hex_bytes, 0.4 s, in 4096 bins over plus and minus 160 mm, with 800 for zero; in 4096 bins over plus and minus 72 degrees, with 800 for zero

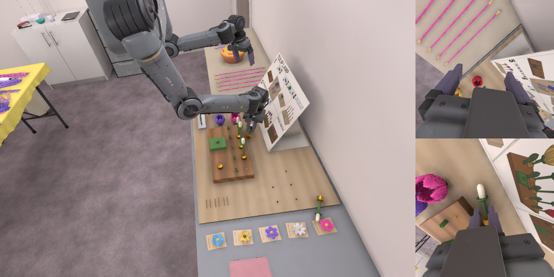R 97 880 880, -17 98 5, 94 18 -31, 18. L 106 701 1219, 17 99 3, 68 -10 -73, 94. Base. Camera 928, -10 72 69, 99 13 0

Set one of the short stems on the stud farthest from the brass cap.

7F98018E7800800800D01800800800800800800000800800800
